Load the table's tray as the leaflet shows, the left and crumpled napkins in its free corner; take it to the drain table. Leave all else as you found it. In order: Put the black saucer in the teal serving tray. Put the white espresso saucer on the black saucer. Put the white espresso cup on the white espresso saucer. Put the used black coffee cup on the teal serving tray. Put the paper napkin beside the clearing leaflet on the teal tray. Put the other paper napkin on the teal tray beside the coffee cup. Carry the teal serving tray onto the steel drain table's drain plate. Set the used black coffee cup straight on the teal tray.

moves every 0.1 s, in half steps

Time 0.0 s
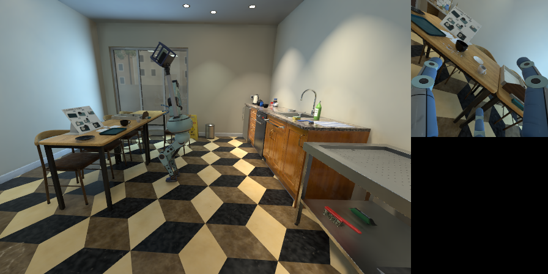C515 R345575875404513474473494596142t500418647i571541647m429541647e391482873

hold
B502502500
B506506500
B511511500
B517517500
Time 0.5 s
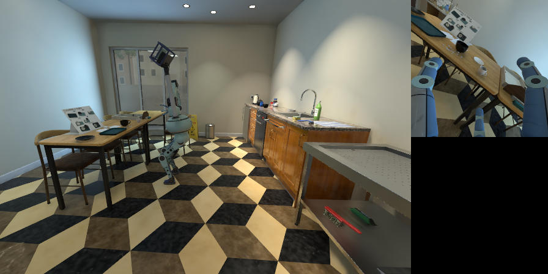C515 R342575872404513474473494596142t500418647i571541647m429541647e388482871

B522522500
B527527500
B530530500
B533533499
B535535499
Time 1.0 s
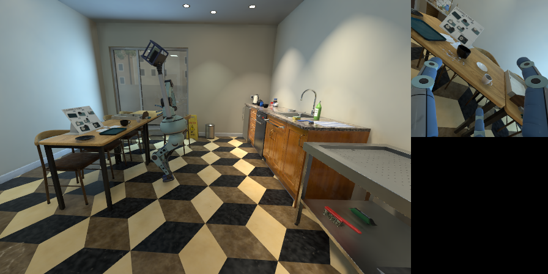C515 R326575857404513474473494596142t500418647i571541647m429541647e374482856

B537537500
B536536500
B535535500
B534534500
B531531500
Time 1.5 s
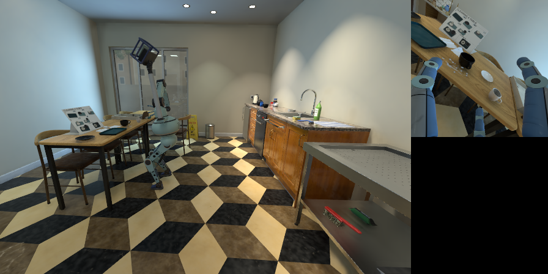C515 R307575838404513474473494596142t500418647i571541647m429541647e354482837

B527527499
B523523499
B519519500
B514513500
B507507500
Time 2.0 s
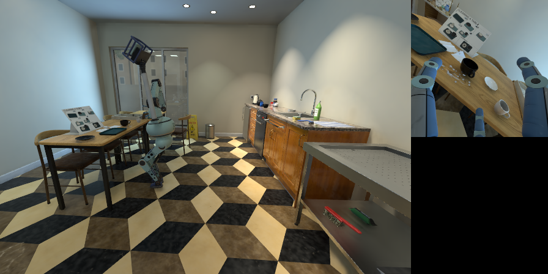C515 R296574828404514474473494596142t500418647i571541647m429541647e342482826

hold
hold
hold
hold
hold
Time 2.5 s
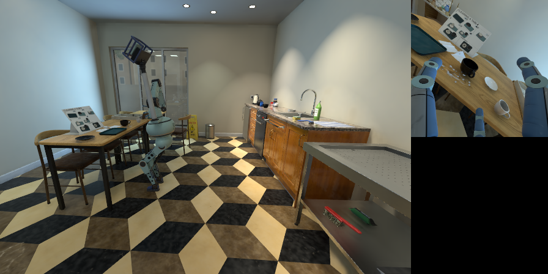C515 R296575828404513474473494596142t500418647i571541647m429541647e342482825

Rt500497498i503502498m497502498
Rt500488493i511506494m489506494
Rt500479486i519511487m481511487
Rt500476483i521512484m479512484
Rt500483487i516509487m484509487
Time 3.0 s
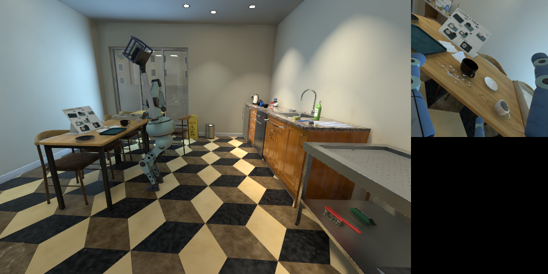C515 R296575827404513474473494596142t500395632i589551634m411551634e342482825

hold
Rt500498497
hold
Rt500504502i497498502m503498502
R495500494497496497500t500505505i495497504m505497504
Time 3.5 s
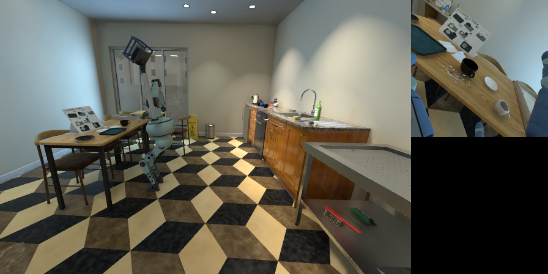C515 R296575827404513474473494596142t500392627i595554630m405554630e342482825

R488500489496490493500t500508506i489494509m511494509
R477498480495484488500t500505504i496498502m504498502
R469498474493478485500t500506505i497499501m503499501
R465498469490474482500i499500499m501500499
R463498466489472481500t500501501i500500499m500500499
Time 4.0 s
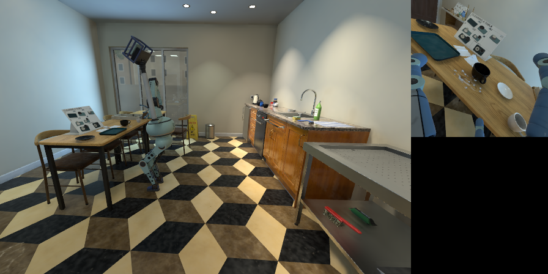C515 R289574820414523455455506589142t500401636i587550635m413550635e334478821

R461498465489472478500t500511506i484490509m516490509
R461498465489472478500t500501501i498499502m502499502
R460498463490472479500t500507503i491495505m509495505
R459498464492472478500t500495498i506504497m494504497
R459498464492472478500t500497498
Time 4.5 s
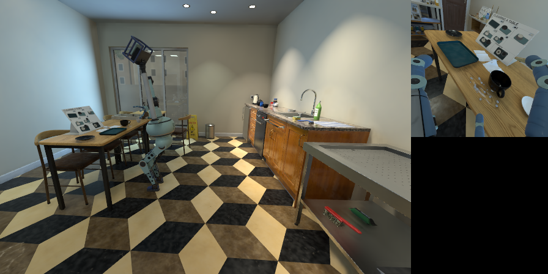C515 R278574809435533432437525573142t500405638i581547639m419547639e321475813

R459498462493472477500
R458498460496472477500
R458498460496472477500i501500499m499500499
R458498457496472477500
R456498456498474476500
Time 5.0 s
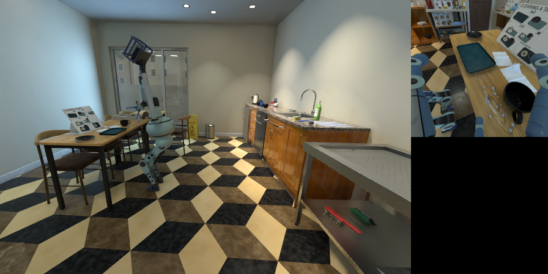C515 R269574799460541418428542556142t500402636i585549636m415549636e308475805

R456496456502474475500
R455496454505474475500
R455498451506474476500
R457498453509476477500
R457498453512476477500
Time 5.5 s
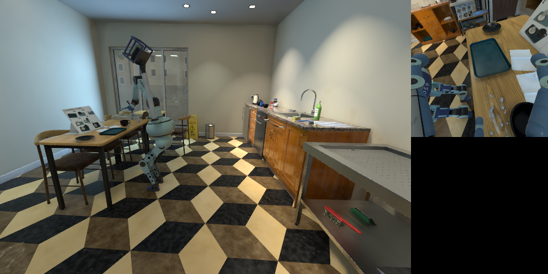C515 R257573784495552415429558539142t500402636i585549636m415549636e297475794

R456498449514476477500
R456498443517478477500
R454496437519478479500
R450496430521478482500
R447498424524478485500
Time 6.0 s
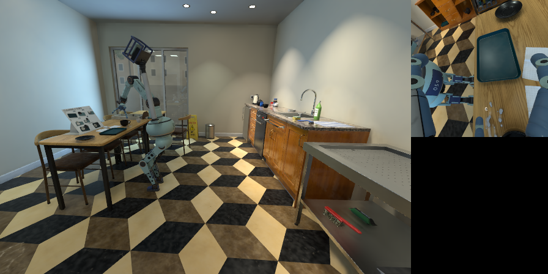C515 R245573767524564427433565535142t500402636i585549636m415549636e287476780

R445496418527480485500
R445496412529482488500
R444496408530484492500
R446496404531486497500
R450498403530488501500
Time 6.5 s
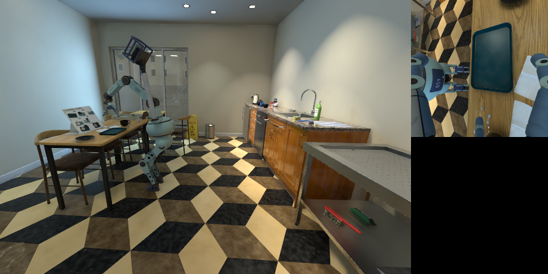C515 R231573743540578453432560542142t500402636i585549636m415549636e280477762

R455498402528490505500
R461496399525492507500
R466496397523494509500
R471498396520496511500
R474498393519498513500
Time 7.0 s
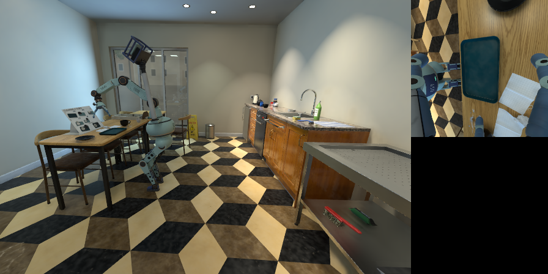C515 R221572716536590475426544550142t500402636i585549636m415549636e277480744

R479498394517498514500
R481498392516500515500
R484498392514500517500
R485498394513500518500
R488496394511500519500
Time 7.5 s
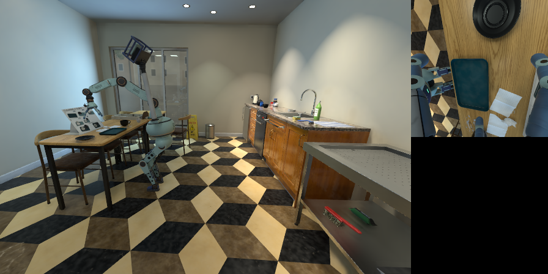C515 R217572687523597488420526555142t500402636i585549636m415549636e278483728

R491498392510500521500
R494498392510502521500
R492498393510502521500
R493498400509502519500
R494500410507502518500
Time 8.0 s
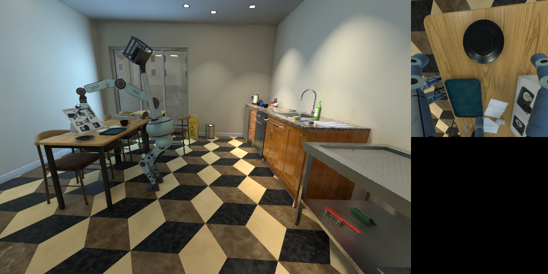C515 R214571659506600498418506558142t500402636i585549636m415549636e281489711

R495500430506500513500
R496500453504500510500
R499500477
hold
hold
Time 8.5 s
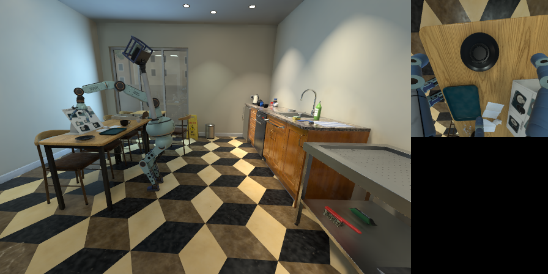C515 R214571650500600500418500558142t500402636i585549636m415549636e281495704

hold
R500506500
R500518500e500520500
R500532500e500538500
R503542500e500548500
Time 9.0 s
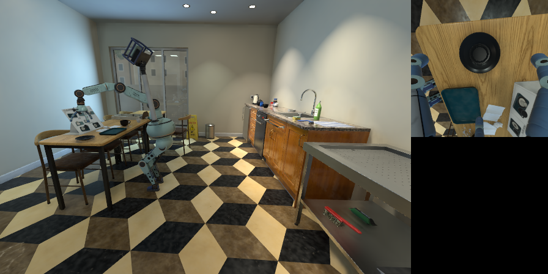C515 R214577650500600500418500558142t500402636i585549636m415549636e281498704

R500548500e500550500
R497556500e497552500
R497554500e497548500
R500542500e498542501
R500540500e498542501
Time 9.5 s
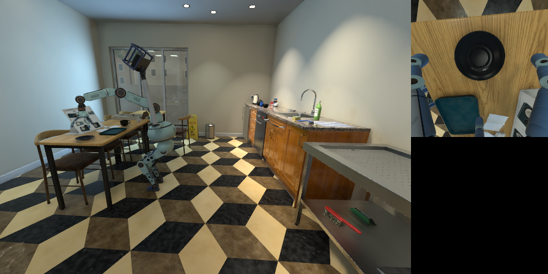C515 R214590650500600500418500558142t500402636i585549636m415549636e281511704

R500546500e497544500
R500548500e496544501
R500544500e497542503
R498544501e496542501
R500544500e496540501
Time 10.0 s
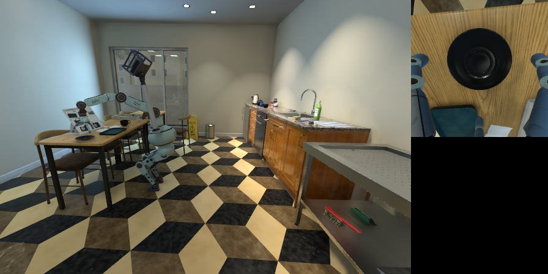C515 R214603650500600500418500558142t500402636i585549636m415549636e281523704

R500536500e497536503
R500524500e498530504
hold
R502502499
hold
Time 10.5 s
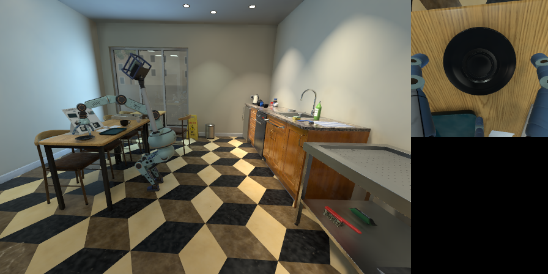C515 R214606650500600500418500558142t500402636i585549636m415549636e280529705

hold
hold
R499514493
R497528484
R496540483
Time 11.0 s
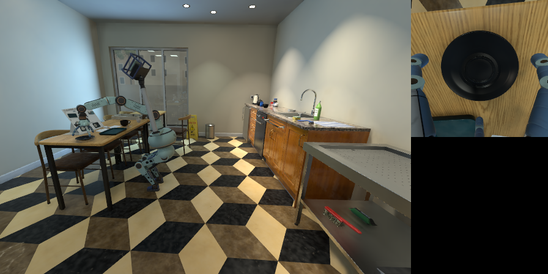C515 R214609649500600500418500558142t500402636i585549636m415549636e280531704

R497542487i499500500m501500500
R499538493t500505503i492496505m508496505
R499530498t500503502i497499502m503499502
R500518500t500507504i490494506m510494506
Rt500500501i501501500m499501500
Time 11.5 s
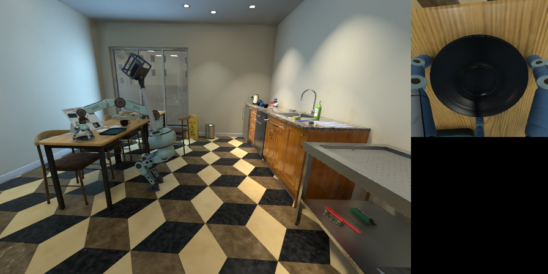C515 R213618647500600500418500558142t500406639i580547639m420547639e278536702

R500500500t500506503i492495505m508495505
Rt500511505i485491507m515491507
Rt500520507i473484509m527484509
Rt500521507i470483508m529483507
Rt500520506i471484507m528485506
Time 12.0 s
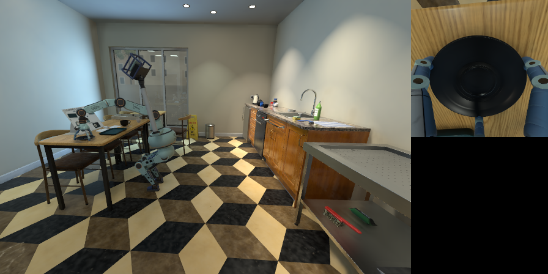C515 R213618647500600500418500558142t500414643i573541643m429541644e278536702

hold
hold
hold
hold
hold
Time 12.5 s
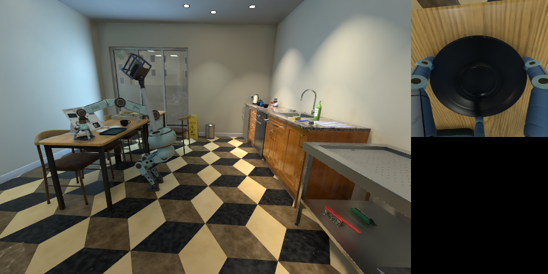C515 R213618647500600500418500558142t500414643i573542643m429541644e278536702

R501486502
R504470507
R514460525500498500500
R524458546
R533460566500496500500
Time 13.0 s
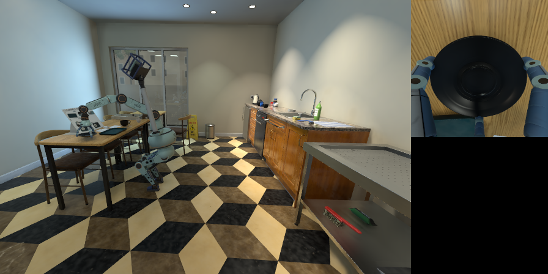C515 R217610654500600500418500557142t500414643i573542643m429541644e281526706

R541466578
R546474584502496499500
R546482587502496499500
R546490590502496499500
R546496590502496499500
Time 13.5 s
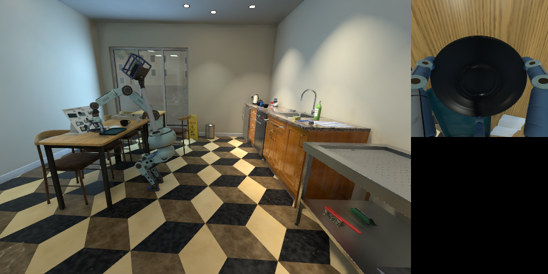C515 R229605677499600500416499554142t500414643i573542643m429541644e291505723

R547500589502496499500
R547502589
R546504587500496497500
R542508582
R533512566502498499500
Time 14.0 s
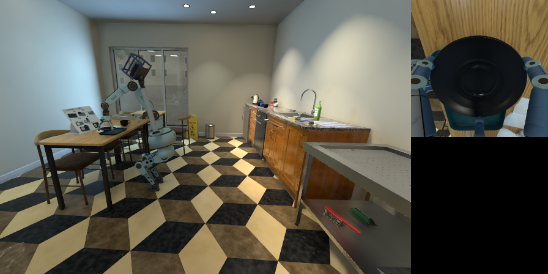C515 R240607701500600500414500551142t500414643i573542643m429541644e301494736

R526516549
R516520528502498499500
R506520513
R501514504
hold
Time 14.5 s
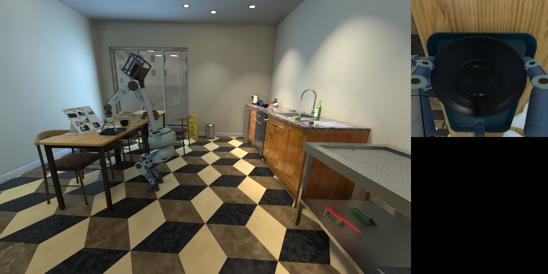C515 R243611706500600500413500550142t500414643i573542643m429541644e303493738

R500500500
hold
hold
hold
R496510501
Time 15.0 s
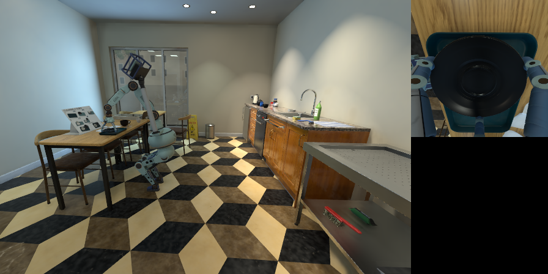C515 R243611706500600500413500550142t500414643i573542643m429541644e302493738

R490520501
R492522499
R497518500
R500514500
R500510500t500514505i478488507m520488506
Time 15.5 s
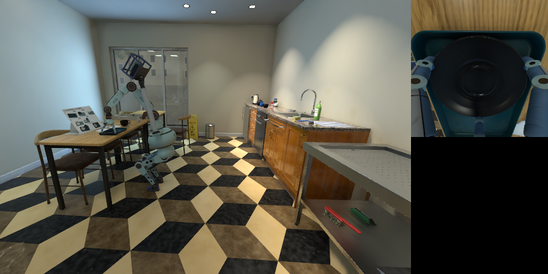C515 R242617706501600500414500550142t500414643i573542643m429541644e299496737

R500506500t500505502i493496503m507496503
Rt500499500i501501500m499501500
Rt500497500i503502500m498502500
Rt500496499i504502500m497502500
Rt500493495i507504496m492505496
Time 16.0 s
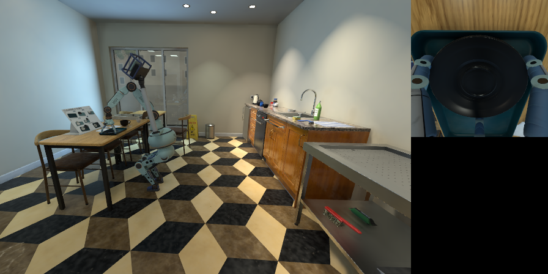C515 R242617706500600500414500550142t500409642i577544643m424544643e299496737

Rt500495497i505503497
Rt500500499m497502498
Rt500502502m501500500
Rt500503502i503504497m502499501
Rt500503502
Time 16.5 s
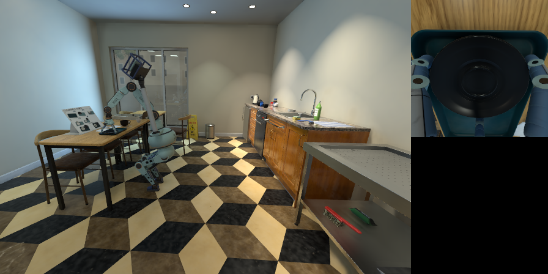C515 R242618706500600500414500550142t500409641i579545641m421546641e299496737

Ri502503498m501499501
Ri500501500
R500496500t500504502i493496504m507496504
R500482500t500509504i486492507m513492506
R500466506500500503500t500514505i480488508m519489507
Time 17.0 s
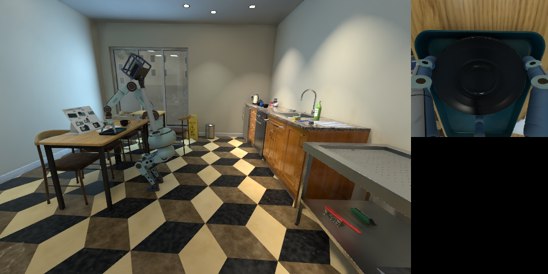C515 R242615706500600500413500550142t500414644i574543644m427542644e299495737

R499450517500500506500t500521506i471483508m528484507
R496438530498500507500t500523506i468482507m531483507
R495428546496500511500m531483507
R493422562497498515500
R490428574500498518500
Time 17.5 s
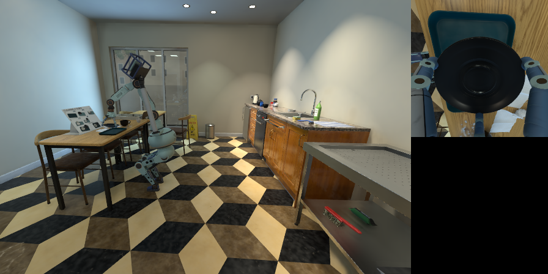C515 R240597718489599498413492549142t500416645i573542644m427542644e313487745

R490442583500500518500
R488458593503500519500
R487472598506500516500
R487484601509500516500
R485492602509500516500
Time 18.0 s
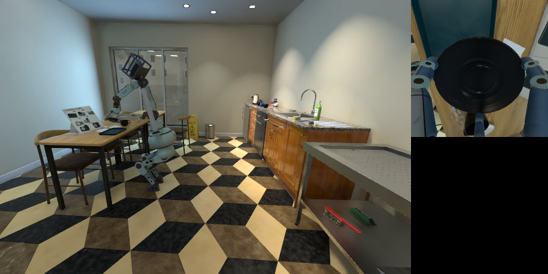C515 R236588744473596501416476548142t500416645i573542644m427542644e326483751

R485498602510500515500
R484500604510500515500
R485500602510500512500
R485500605509500511500
R484500604508500506500
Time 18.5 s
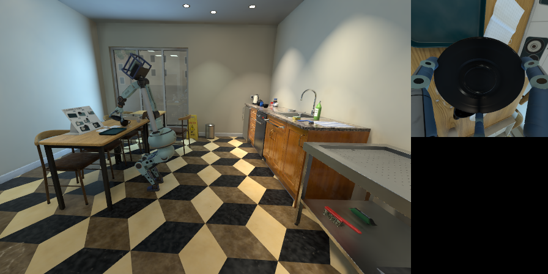C515 R231588772462592507419463546142t500416645i573542644m427541644e327482751

R484500607507500502500
R482500605506500498500
R482500605505500493500
R481498606504500489500
R481498606501500486500
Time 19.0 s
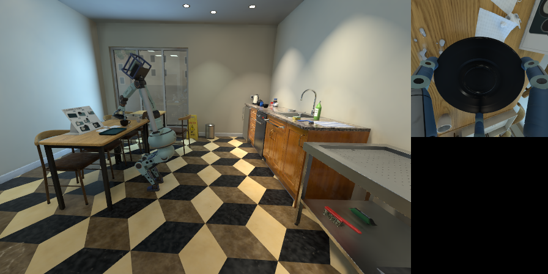C515 R227588798466594510417465544142t500416645i573542644m427541644e316486757

R482500605500500484500
R482502605501500483500
R481504604501500483500
R481508604498500483500i470483507m532483507
R481516604497500481500
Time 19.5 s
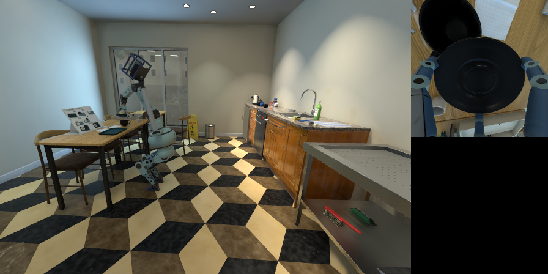C515 R222590829483598508412481543142t500416645i573542644m427541644e300497772

R481528601496500483500
R482542592493498482500
R486552581493498482500
R488550563494500487500
R491542542495500491500
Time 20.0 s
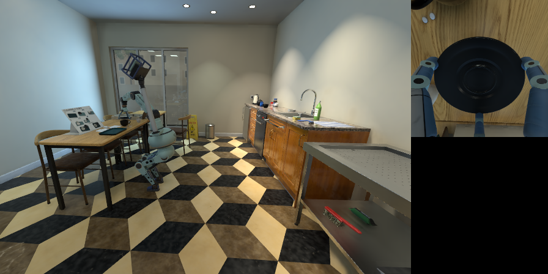C515 R218602850499600501410498543142t500416645i573542644m427542644e285520793

R494534524
R498530513
R500516503500500500500
R500504500
hold
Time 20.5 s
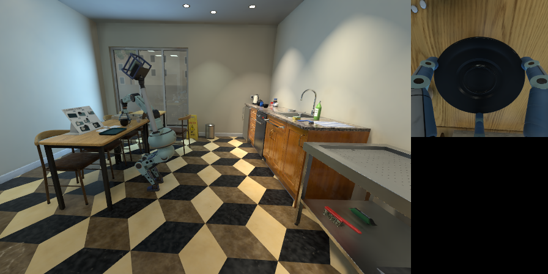C515 R218607853500600500410500543142t500416645i573542644m428542644e282526797

hold
hold
R502482493
R503466482
R507458457
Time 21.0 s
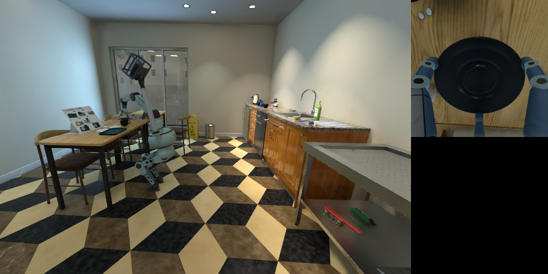C515 R218603850500600500410500543142t500416645i573542644m427542644e283524795

R512460434500502500500
R515456416
R514454406
R516452402
R516454402499502498500
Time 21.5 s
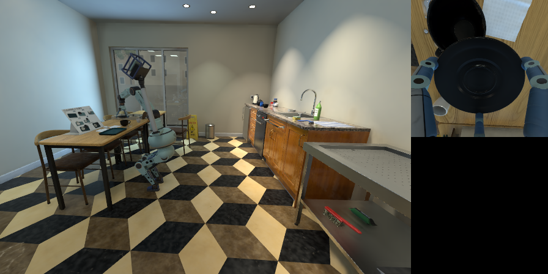C515 R222591826499600501410499544142t500416645i573542644m428542644e291506779

R516458402
R516464399499502498500
R516470399
R516476396500502500500
R518486395t499522505i470484507m533482507
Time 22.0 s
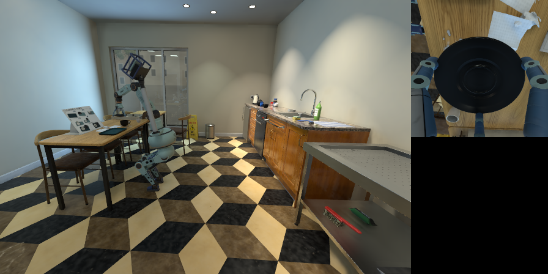C515 R226584802500600501411499546142t500416645i573542644m428542644e301494764

R518492395
R516496393497502500500
R516498393
R516498396
R516498396499502498500
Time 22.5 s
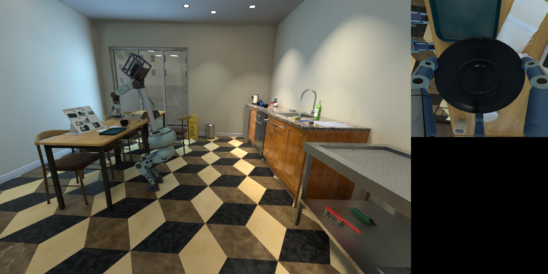C515 R232583770500600501412499547142t500416644i573542644m427542644e311488755

R515504395
R516510396
R516518396497502500500
R516526399
R514534400
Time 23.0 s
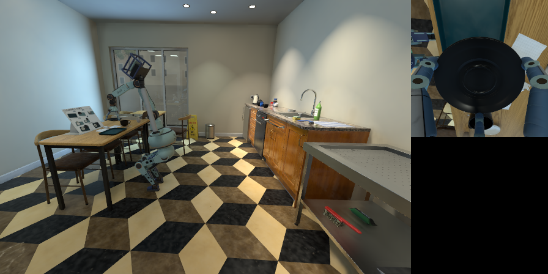C515 R236588742500600501413500549142t500416644i573542644m427542644e315486750

R513540402498502501500
R514544403
R514544406
R514544409
R514544412497502500500
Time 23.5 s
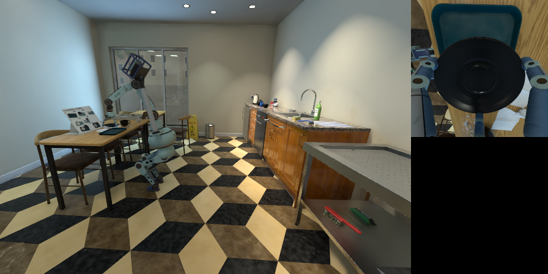C515 R241600716500600501413499550142t500416644i573542644m427542644e309489744

R511542427
R507538447
R504532470
R502528487
R502516496
